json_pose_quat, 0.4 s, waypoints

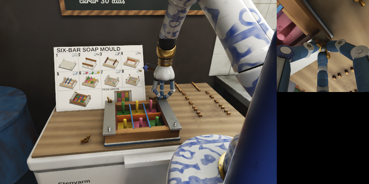R 522 102 940, 0 0 -100, 38 -92 0, 11, tips 0 -14 146, 13 8 145, -10 6 144. Base. Camera -184 301 1336, 88 -11 -46, -12 -99 1
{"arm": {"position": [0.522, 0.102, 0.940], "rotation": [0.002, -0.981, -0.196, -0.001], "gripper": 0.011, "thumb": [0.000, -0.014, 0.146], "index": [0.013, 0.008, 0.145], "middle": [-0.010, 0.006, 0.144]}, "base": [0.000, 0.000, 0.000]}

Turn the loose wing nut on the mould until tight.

{"arm": {"position": [0.523, 0.103, 0.939], "rotation": [0.002, -0.965, 0.263, -0.002], "gripper": 0.000, "thumb": [0.000, -0.007, 0.143], "index": [0.004, 0.002, 0.141], "middle": [-0.005, 0.003, 0.142]}}
